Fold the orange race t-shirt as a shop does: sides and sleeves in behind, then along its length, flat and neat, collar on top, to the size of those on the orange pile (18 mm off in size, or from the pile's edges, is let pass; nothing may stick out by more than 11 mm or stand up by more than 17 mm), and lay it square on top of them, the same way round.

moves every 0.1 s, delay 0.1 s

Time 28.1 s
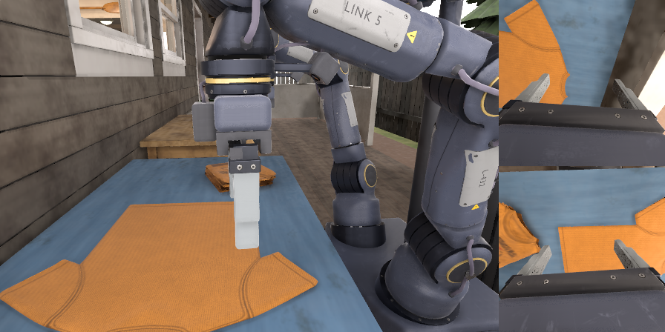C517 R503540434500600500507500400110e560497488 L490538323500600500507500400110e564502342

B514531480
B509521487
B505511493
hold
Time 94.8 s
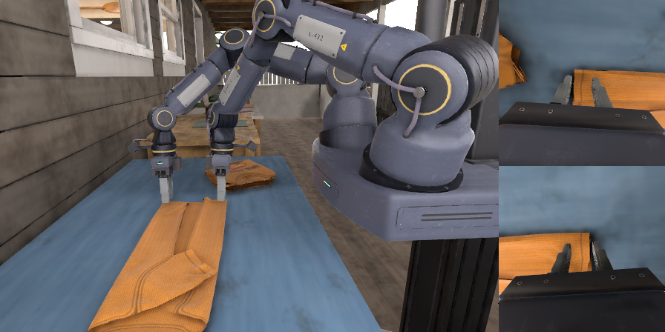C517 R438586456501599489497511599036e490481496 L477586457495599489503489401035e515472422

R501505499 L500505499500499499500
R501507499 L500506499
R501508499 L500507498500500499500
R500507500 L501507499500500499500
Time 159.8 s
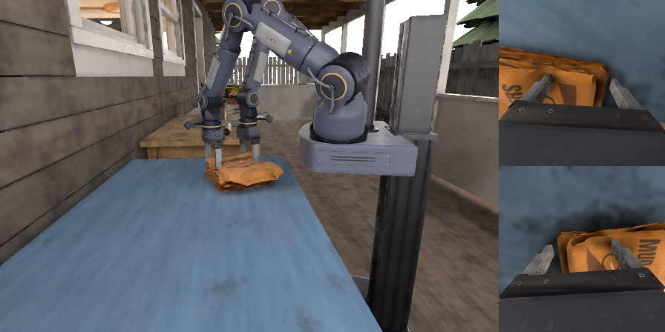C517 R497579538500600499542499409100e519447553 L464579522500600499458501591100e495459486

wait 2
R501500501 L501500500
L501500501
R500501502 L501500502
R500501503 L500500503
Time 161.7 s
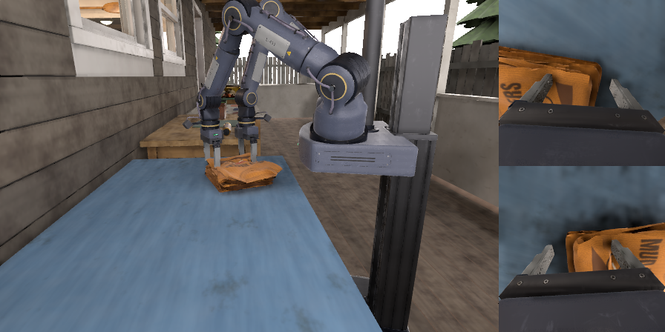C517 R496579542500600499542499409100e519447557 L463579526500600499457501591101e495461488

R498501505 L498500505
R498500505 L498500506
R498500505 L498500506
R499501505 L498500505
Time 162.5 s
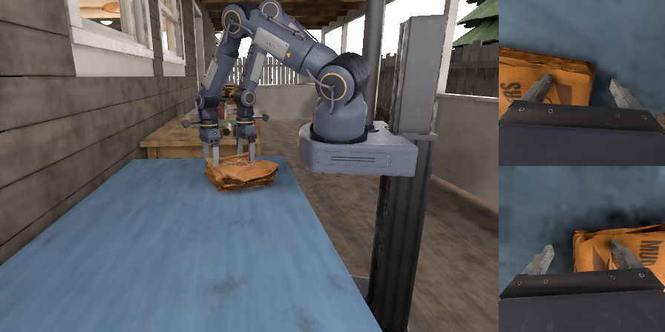C517 R494579545500600499542499409100e519448560 L461579530500600499457501590101e494462489

R499501504 L499500505
L499500504
R500500503
hold
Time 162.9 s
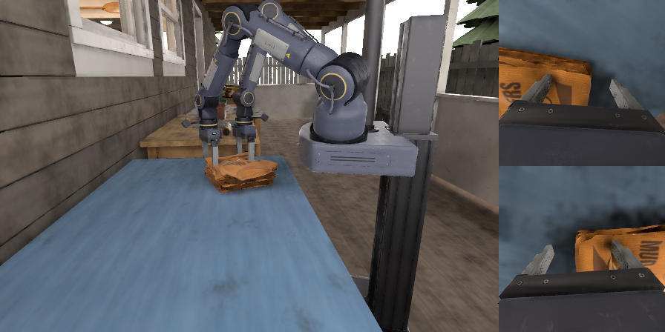C517 R493579546500600499542499409100e519448561 L461579531500600499457501591101e494463490

L500500501
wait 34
R501496500 L500495501
R501491500 L500490501
R501487500 L501486500
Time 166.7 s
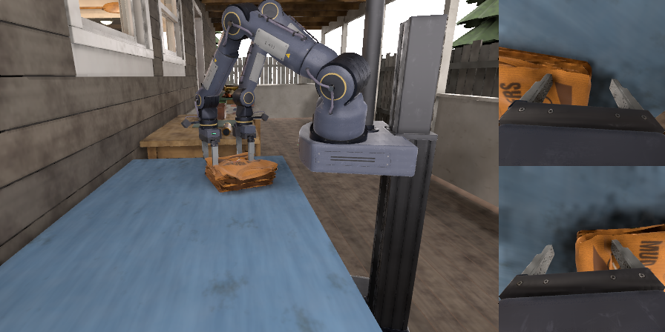C517 R493578546500600500542500409100e520447561 L460578531500600500457500590100e495462489

R502486499 L502486499
R503485497 L502485497
R503485496 L502486496
R504485493 L503485492
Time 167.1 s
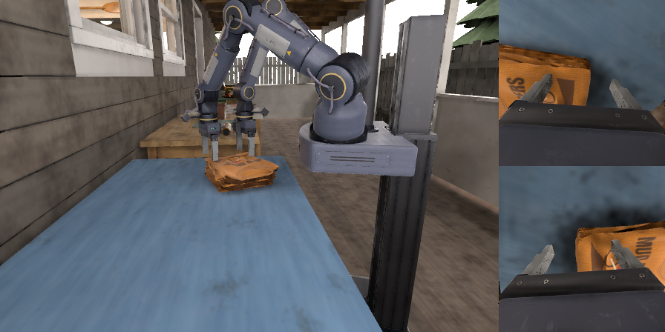C517 R494572546500600500542500409100e524442562 L461572530500600500457500591100e496458487

R506486491 L504485490
R509485488 L505485486
R510485486 L506485483
R511484483 L507484480
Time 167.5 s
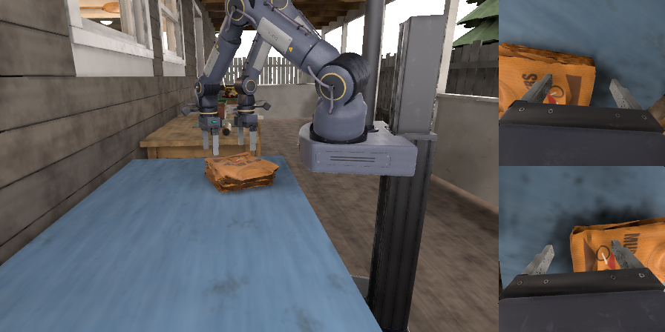C517 R497566541500600500542500409100e529438560 L462566525500600500458500591100e498452482

R513484480 L508484478
R515484478 L509484476e510482484
R516484477 L510484474
R517484475 L510483472
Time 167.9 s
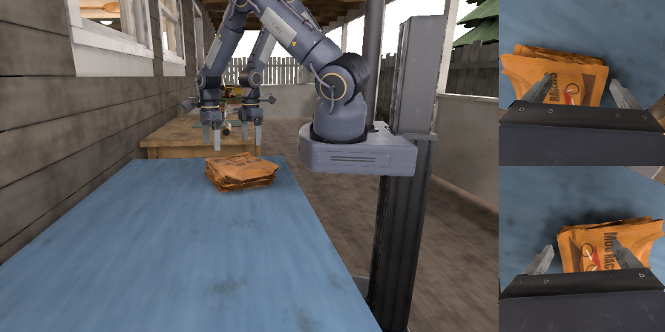C517 R501560534500600500542500409100e534433556 L465560517500600500458499591100e502444475

R517484475 L510484471
R511490484 L507490482
R505496494 L504496493
hold
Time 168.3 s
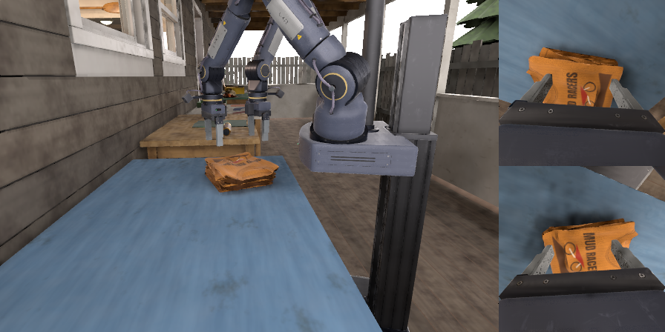C517 R506555525500600500542500409100e539431553 L468555508500600500458499591100e505440468

hold
hold
hold
L501499501
hold
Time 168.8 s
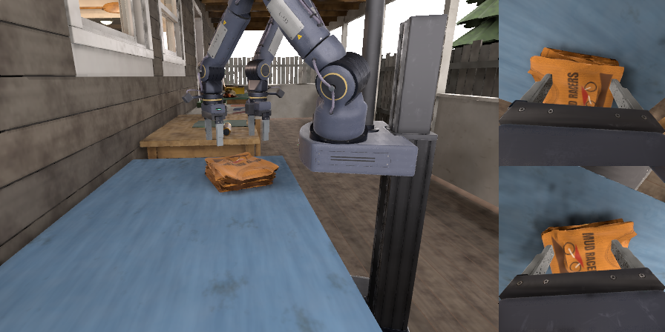C517 R506555526500600500542500409100e538431553 L468555508500600500458500591100e505440468

hold
hold
R505500496499500500480 L500500493500500500480
R510500493497500499460 L500500486500500500460
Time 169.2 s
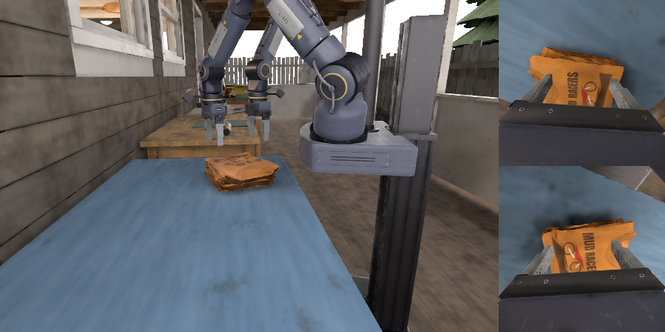C517 R507555525500600500542500409100e539431553 L468555507500600500458500591100e505440468

R515500490496500498500 L499501480
R517502489496500498460 L499502478500500500460
R517504487496500498461 L499503476500500500463
R518505486495500497460 L499505476500500500460
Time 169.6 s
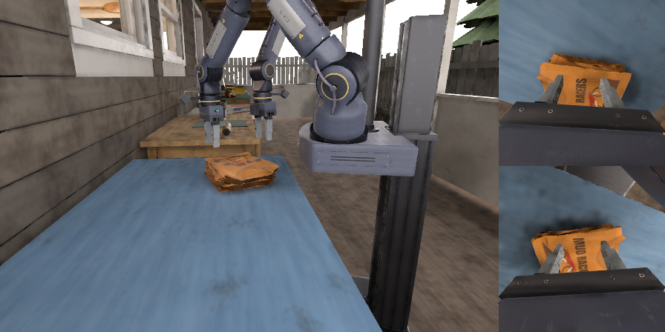C517 R513556520503600494542494409050e539431553 L467556498500600500457500591049e505439463

R518507486494500497470 L499507477500500500471
R517509486494500497465 L499510478500500500466
R516511487493500497500 L500513480
R515513487493500497500 L500515482
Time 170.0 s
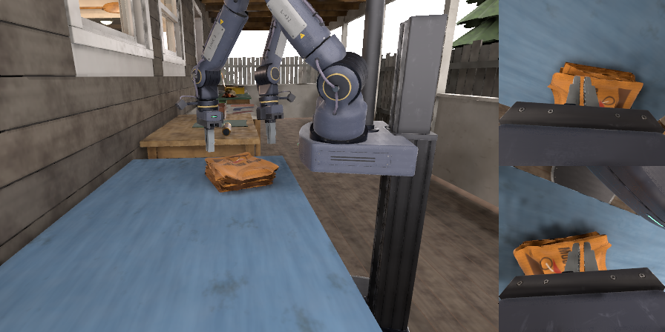C517 R519560514507599486542484410000e535433554 L466560489500600500457500590000e503440458

R513515489493500497500 L500517485
R511516490494500497500 L500518488
R509518492494500497500 L501519490
R508519493494500497500 L501520493
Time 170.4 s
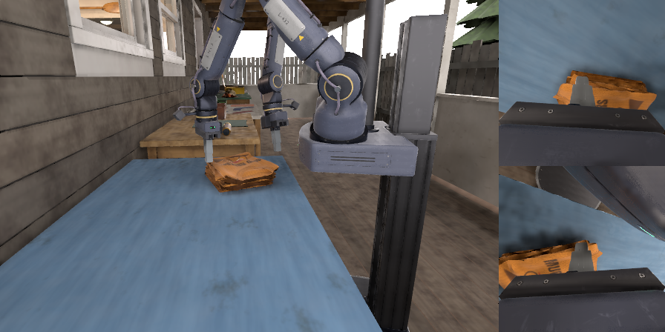C517 R524568510511596476540473413000e527439555 L465569483500600500457500590000e499444457

R505519494493500497500 L501521495
R503519495494500498500 L502521497
R502519497495500498500 L502519498
R502517498496500498500 L502517499
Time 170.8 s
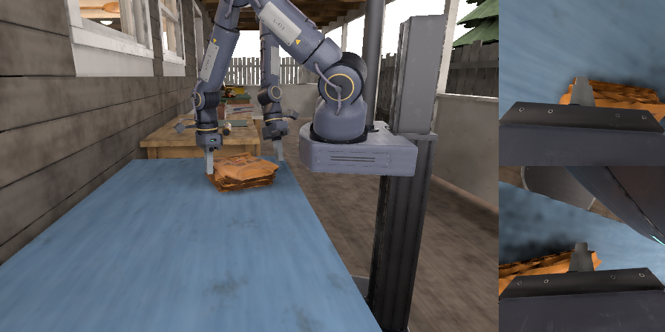C517 R525576508515594468540465415000e518448558 L466578482500600500458500591000e494449459

R501514499496500498500 L502515499
R501512500496500499500 L502513500e494509509
R501507500 L501507500
R501502500
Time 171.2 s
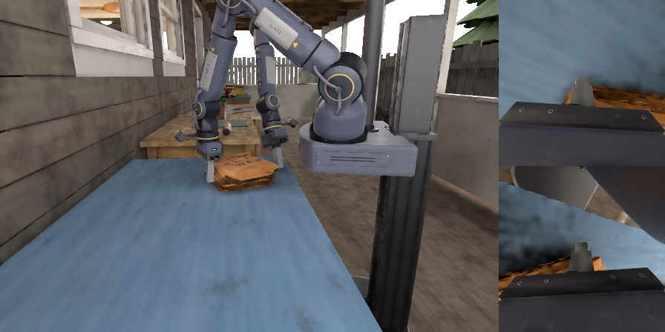C517 R525580508516592464539461417000e513455562 L466582482500600500458500591000e492452462

hold
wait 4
R501500501
hold
hold
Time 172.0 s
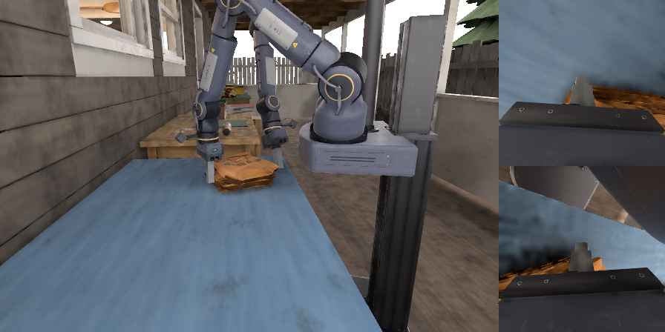C517 R525580508516592464539461417000e513455562 L466582482500600500457500591000e492452462

R501499500
hold
R500499499 L502499501
R498499499 L505499502
R497499498 L506497503
R497499498 L506496503
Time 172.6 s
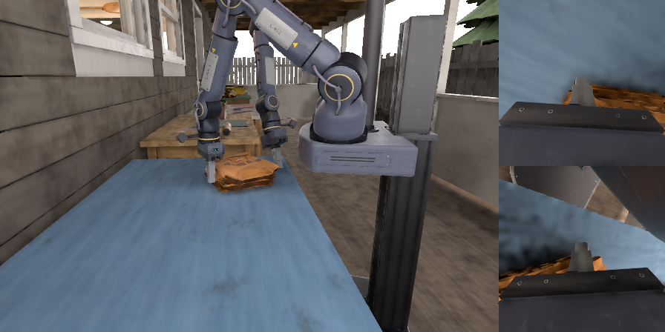C517 R523580507516592464539461417000e513455562 L467582483500600500457500591000e493452463

R497500498 L506496503
L507497503
R499500499 L506498503
R499499499 L506498503
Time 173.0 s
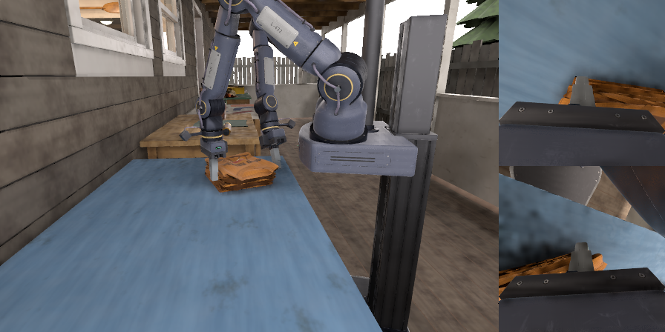C517 R522580507516592464539461417000e513456562 L469581484500600500457500590000e494450464

L506499502
L506499502
R500500500 L506500502
L506499503
